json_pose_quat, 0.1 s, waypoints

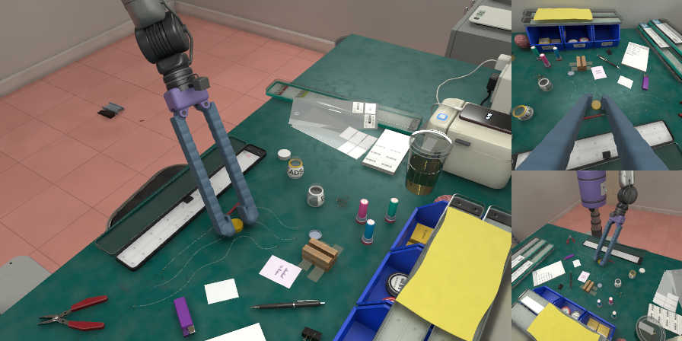R 458 -740 30, -18 -53 -83, -95 31 1, 31. Camera -65 -1194 767, 60 46 -65, 58 -81 -3
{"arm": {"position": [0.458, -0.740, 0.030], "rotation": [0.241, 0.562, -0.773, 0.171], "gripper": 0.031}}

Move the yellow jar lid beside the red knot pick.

{"arm": {"position": [0.458, -0.740, 0.029], "rotation": [0.240, 0.568, -0.768, 0.173], "gripper": 0.027}}
